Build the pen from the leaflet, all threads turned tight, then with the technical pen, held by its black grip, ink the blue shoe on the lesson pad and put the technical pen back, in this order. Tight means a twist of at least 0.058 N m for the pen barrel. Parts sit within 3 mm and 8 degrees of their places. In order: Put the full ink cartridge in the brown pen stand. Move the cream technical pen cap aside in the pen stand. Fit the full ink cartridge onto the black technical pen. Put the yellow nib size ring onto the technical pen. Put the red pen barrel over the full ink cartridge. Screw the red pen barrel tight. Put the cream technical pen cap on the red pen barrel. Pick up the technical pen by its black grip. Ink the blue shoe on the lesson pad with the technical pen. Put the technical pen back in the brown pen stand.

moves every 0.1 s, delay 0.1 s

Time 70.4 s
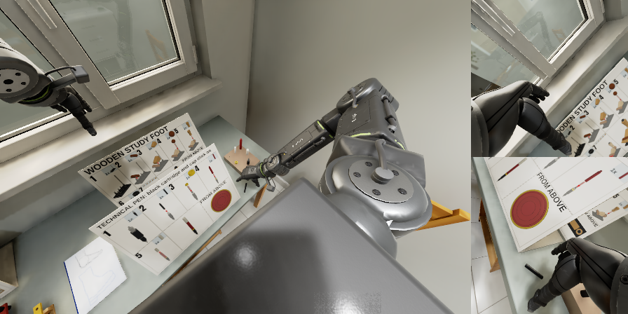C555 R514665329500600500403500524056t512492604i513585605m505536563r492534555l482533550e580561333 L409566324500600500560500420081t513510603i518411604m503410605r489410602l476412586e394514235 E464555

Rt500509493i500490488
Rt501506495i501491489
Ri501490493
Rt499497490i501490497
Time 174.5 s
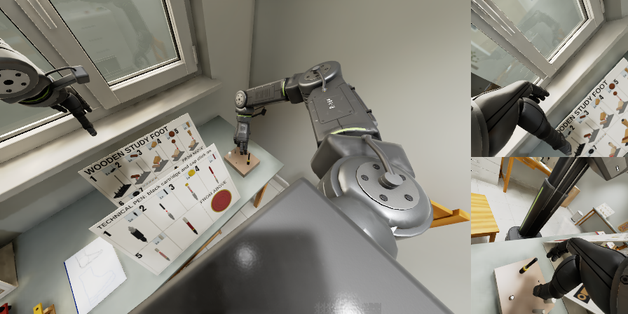C555 R510640366506600501475502403050t513511605i520575605m505572606r491533555l482533550e553557343 L409566324500600500560500420081t513510603i518411604m503410605r489410602l476412586e394513235 E464555

R493495531501520503500t500504500i500488500m500488500
R493496530501520503500t500503500i500488500m500494500
R494496527501518503500t500502500i500495500m500495500e481507502
R495497523501515503500t500499500i500499500m500499500e480505502
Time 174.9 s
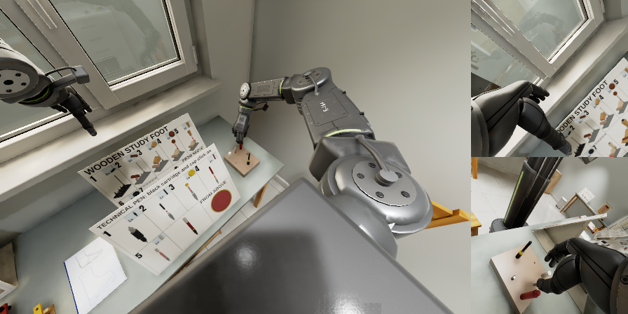C555 R508639377502600499453500412029t513519605i520561606m505560606r491533555l482533550e548561343 L409566324500600500560500420081t513510603i518411604m503410605r489410602l476412586e394513235 E464555

R497497514501509502500t500505499i500498499m500496499r500500499l500500499e485501501
R498498506t500501500i500499500m500499500r500501500l500500501
Rt500505499i500497500m500497499l500500499
Rt500499500m500501500r500500501l500500501
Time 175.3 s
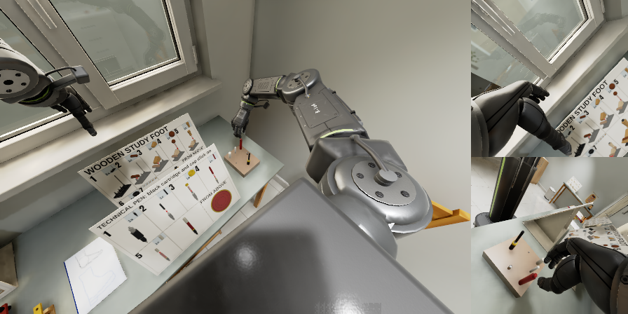C555 R506638382500600499443499418024t513521604i520559605m505557605r491534555l482533550e545561343 L409566324500600500560500420081t513510603i518411604m503410605r489410602l476412586e394513234 E464555

Ri500499500
hold
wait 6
R500498497
hold
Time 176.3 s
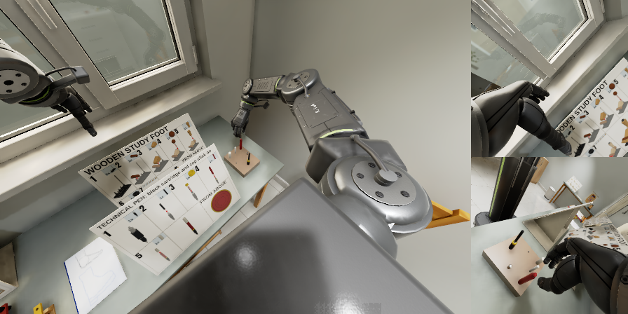C555 R506638382500600500444500417024t513521604i520558605m505558605r491534556l482533550e545561343 L409566324500600500560500420081t513510603i518411604m503410605r489410602l476412586e394514235 E464555

hold
hold
R500509498
R500519498
R500529497500501499500
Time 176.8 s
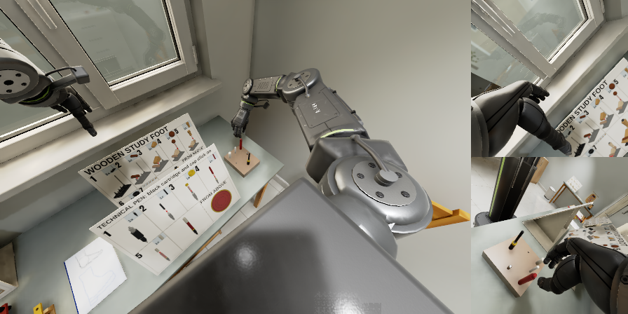C555 R506640382500600500444500417024t513521604i520558605m505558605r491534556l482533550e544563343 L409566324500600500560500420081t513510603i518411604m503410605r489410602l476412586e394514235 E464555

R500531497
R500527496e477522495
R500519497e477514495
R500509499e482506497
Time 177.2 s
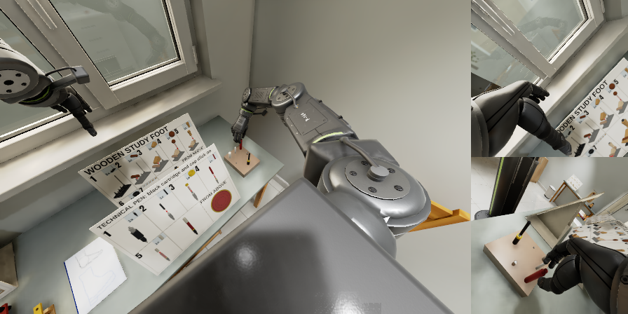C555 R506650381500600499443499418024t513521604i520558605m505558605r491534556l482533550e537570341 L409566324500600500560500420081t513510603i518411604m503410605r489410602l476412586e394513234 E464555

Re489504498
R500499499501500500500
hold
hold
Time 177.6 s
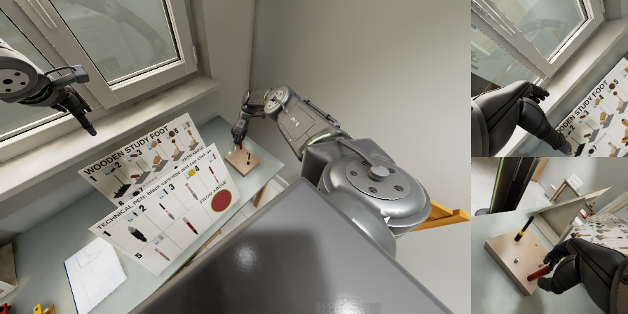C555 R506651381500600500443500418024t513521604i520558605m505558605r491534556l482533550e536570341 L409566324500600500560500420081t513510603i518411604m503410605r489410602l476412586e394513234 E464555

Rt500502500i500497500m500498500
Rt500504500i500495500m500495500
Rt500504500i500495500
Rt500504500i500495500m500495500
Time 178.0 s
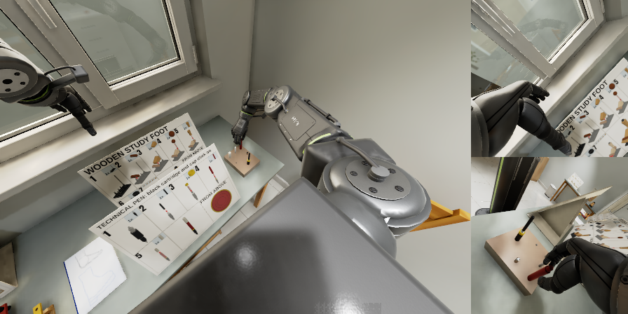C555 R506651381500600500443500418018t513523604i520554605m505554605r491534556l482533550e536570341 L409566324500600500560500420081t513510603i518411604m503410605r489410602l476412586e394513234 E464555

Rt500504500i500495500m500495500
Rt500504500i500495500m500495500
Rt500504500i500494500m500495500
Rt500502500m500495500
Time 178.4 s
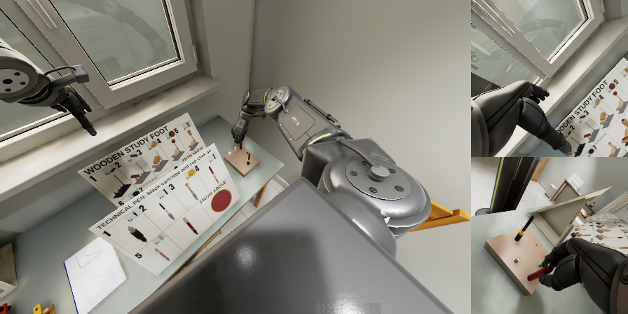C555 R506651381500600500443500418009t513527604i520549606m505549605r491534556l482533550e536570341 L409566324500600500560500420081t513510603i518411604m503410605r489410602l476412586e394513234 E464555

Rt500499500i500500499m500495500
Rt500505499i499497499m500499499r500500499
Rt501511497i499496498m499498498r500500498l500500498
Rt501512497i499495499r500500497l501500498
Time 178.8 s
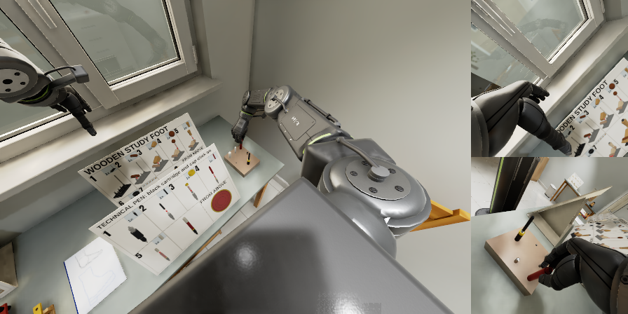C555 R506651381500600500443500418007t513527605i520547606m506546606r492534555l482533550e536570342 L409566324500600500560500420081t513510603i518411604m503410605r489410602l476412586e394513235 E464555

Rt501510497l501500498
Ri498494498m500496498r500500498l501500498
Ri498493497r500500498
Rr500500498l500500498
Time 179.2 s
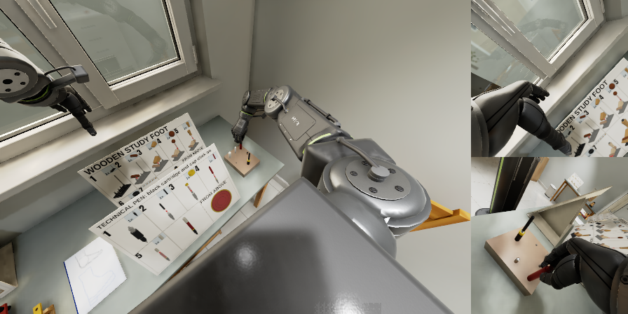C555 R506651381500600500443500418005t513529604i520547606m505546605r492534552l483533547e536570341 L409566324500600500560500420081t513510603i518411604m503410605r489410602l476412586e394513235 E464555

Rt501509497r500500498l500500498
Rt501510497r500500498
R500497497r500500498l500501498
R500490497r500501498
R500480498500499500500t501511497i499493498
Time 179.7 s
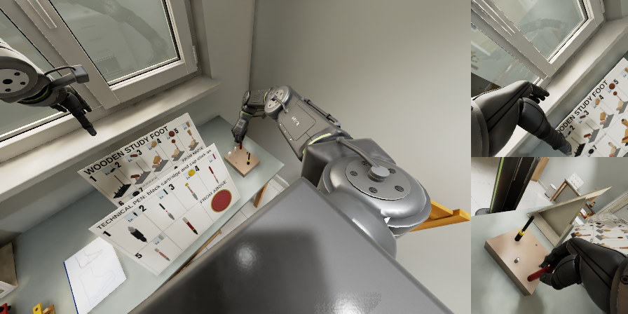C555 R506651381500600500443500418005t512529604i520547605m505546605r492533549l482534545e536569342 L409566324500600500560500420081t513510603i518411604m503410605r489410602l476412586e394513234 E464555

R500468498500497500500r500501499l500501499e517478505
R500459498500494500500r500501499e517472504
R500448495500489500500t502511496i498492497l500501499e510459506
R503444490500486500500t502512496m500495498r500501499e504445505
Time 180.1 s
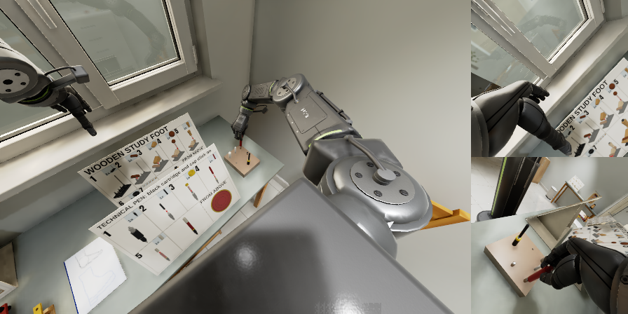C555 R506641381501600500446500416005t512529604i521547606m505546605r492535548l482535543e542559344 L409566324500600500560500420081t513510603i518411604m503410605r489410602l476412586e394513234 E464555

R509453477500484500500e514447502
R515469463499484499500e529460497
R519486451499483499500i497492497r499501499e544481493
R519495448499484500500e546494491
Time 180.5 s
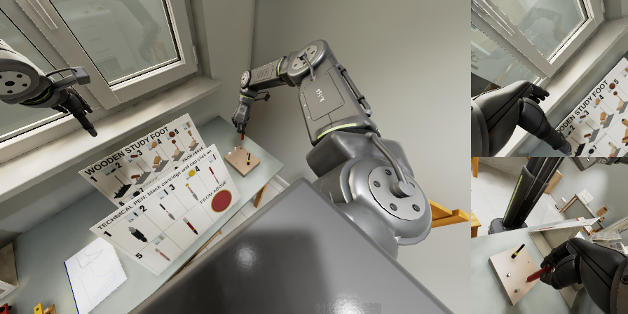C555 R509627373501600501463501407005t512529604i521547606m505546605r492535547l482535543e552543343 L409566324500600500560500420081t513510603i518411604m503410605r489410602l476412586e395514235 E464555

R517499454499486500500e539502491
R513499463499490500500e530505492
R508499476499494500500
hold
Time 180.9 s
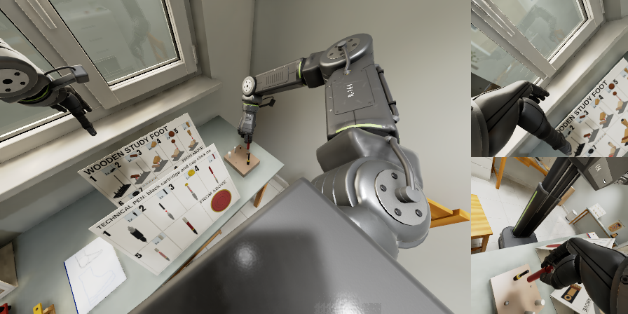C555 R515626359500600501478501402005t512529604i520547606m505546605r491536547l482535543e564543340 L409566324500600500560500420081t513510603i518411604m503410605r489410602l476412586e394513235 E464555

hold
hold
hold
hold
hold
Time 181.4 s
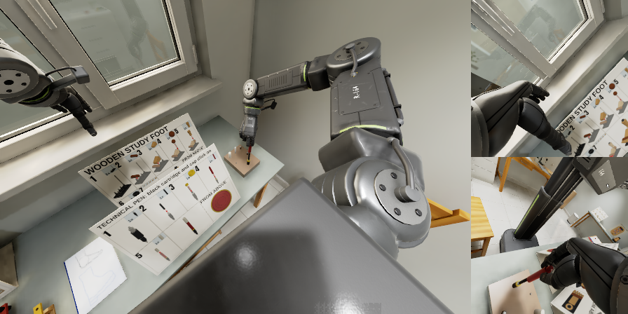C555 R515626357500600500479500402005t512529604i520547606m505546605r491536547l482535543e565544340 L409566324500600500560500420081t513510603i518411604m503410605r489410602l476412586e394513235 E464555

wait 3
R500504498499500500500
R499509498498500500500
R499512498e494513503
R500513498e496512502
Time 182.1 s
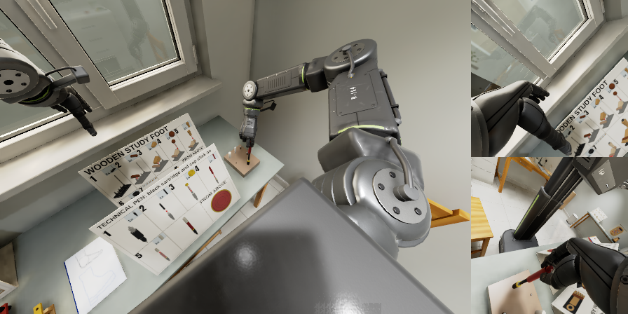C555 R515629357500600498479498402005t512529604i520547606m505546605r491536547l482535543e564545341 L409566324500600500560500420081t513510603i518411604m503410605r489410602l476412586e394513235 E464555

R501517498e496513502
R501521498
R500523499
R500521499t503512496
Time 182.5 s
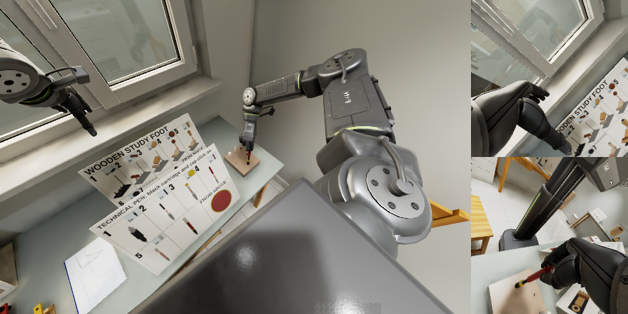C555 R515636357500600498479498402005t512529604i520547606m505546605r491536547l482535543e562550341 L409566324500600500560500420081t513510603i518411604m503410605r489410602l476412586e394514235 E464555

R499517499e494513501
R500513499e496514501
R500509499500500500500
R501506500
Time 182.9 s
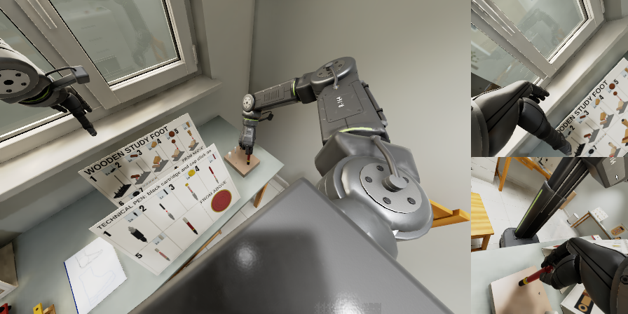C555 R515641357501600498479498402005t513529604i520547606m505546605r491536547l482535543e561554342 L409566324500600500560500420081t513510603i518411604m503410605r489410602l476412586e394513235 E464555

R500503499
hold
R500500499500500500500
hold
hold
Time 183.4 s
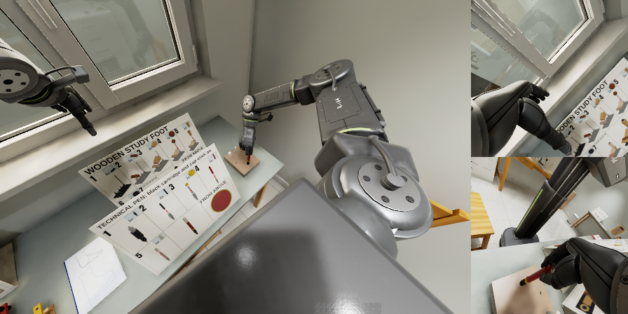C555 R515642357500600498479498402005t513529604i520547606m505546605r491536547l482535543e561555342 L409566324500600500560500420081t513510603i518411604m503410605r489410602l476412586e394513235 E464555

R500501499500512500500
R500501498500526500500
R500501498500543500500e538509485
R500500498500554500500
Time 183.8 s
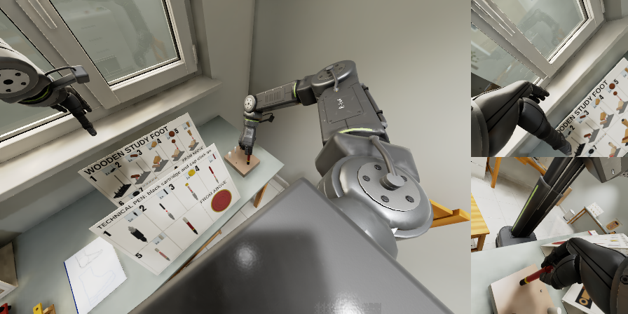C555 R515642357500600497463498407005t513529604i520547606m505546605r491536547l482535543e566555340 L409566324500600500560500420081t513510603i518411604m503410605r489410602l476412586e394513235 E464555

R501500500500561501500
R501500500500563501500
R501501499500564501500
R500501499500562500500
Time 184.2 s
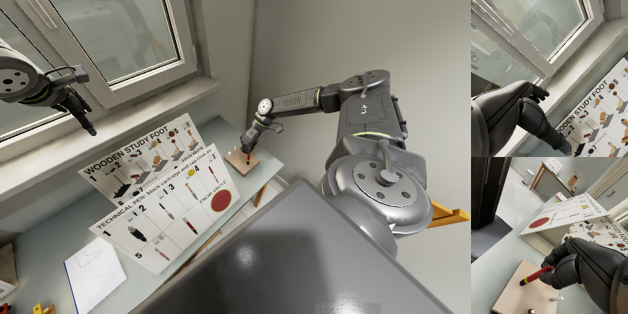C555 R515642358499600498411498454005t513529604i520547606m505546605r491536547l482535543e582556332 L409566324500600500560500420081t513510603i518411604m503410605r489410602l476412586e394513235 E464555

R500500499501553501500
R499500499501542501500t502512496m500497499
R499500498501534502500
R499501498500531501500
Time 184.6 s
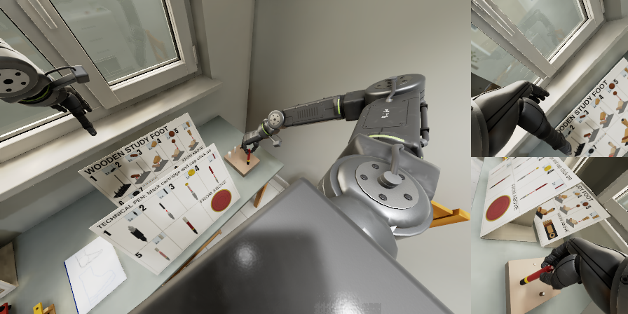C555 R515642358499600500401499513005t513529604i520547606m505546605r491536547l482535543e590554326 L409566325500600500560500420081t513510603i518411604m503410605r489410602l476412586e394514235 E464555

R499501497500530501500
R499501497500531501500
R499500498500531501500
R500500499501533501500
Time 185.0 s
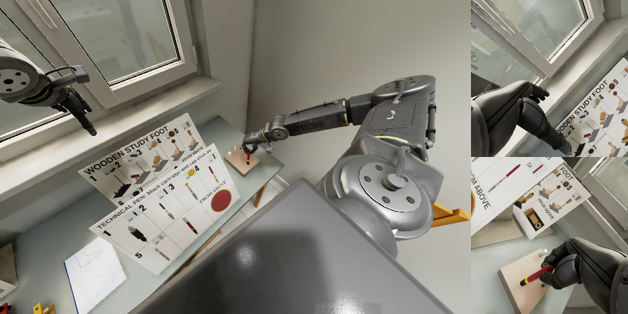C555 R515642358498600500412499547005t513529604i520547606m506546605r491536547l482535543e592555324 L409566324500600500560500420081t513510603i518411604m503410605r489410602l476412586e394514235 E464555

R500501500501541500500
R500501500501551500500
R499500500501559501500
R499500500502562501500
